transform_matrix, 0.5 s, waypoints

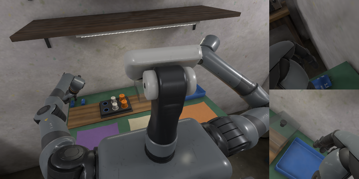R 499 -344 291, 0 0 -100, 100 0 0, 96, tips 17 -13 122, 29 106 124, 6 107 125, -18 107 121. L 756 370 48, 30 0 -95, 0 -100 0, 28, tips 17 -15 123, 26 -76 125, 6 -44 75, -13 -40 66. Base. Camera -110 88 715, 78 -18 -61, -25 -97 -4
right matrix: 0.000 1.000 0.000 0.499 1.000 0.000 0.000 -0.344 0.000 0.000 -1.000 0.291; gripper: 0.096; thumb: 0.017 -0.013 0.122; index: 0.029 0.106 0.124; middle: 0.006 0.107 0.125; ring: -0.018 0.107 0.121
left matrix: 0.954 0.000 0.300 0.756 0.002 -1.000 -0.004 0.370 0.300 0.005 -0.954 0.048; gripper: 0.028; thumb: 0.017 -0.015 0.123; index: 0.026 -0.076 0.125; middle: 0.006 -0.044 0.075; ring: -0.013 -0.040 0.066
base: 0.000 0.000 0.000

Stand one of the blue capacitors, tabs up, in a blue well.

right matrix: -0.001 1.000 0.000 0.499 1.000 0.001 0.000 -0.345 0.000 0.000 -1.000 0.291
left matrix: 0.954 0.001 0.300 0.760 0.002 -1.000 -0.004 0.370 0.300 0.005 -0.954 0.032; gripper: 0.021; thumb: 0.017 -0.020 0.123; index: 0.025 -0.068 0.124; middle: 0.006 -0.043 0.074
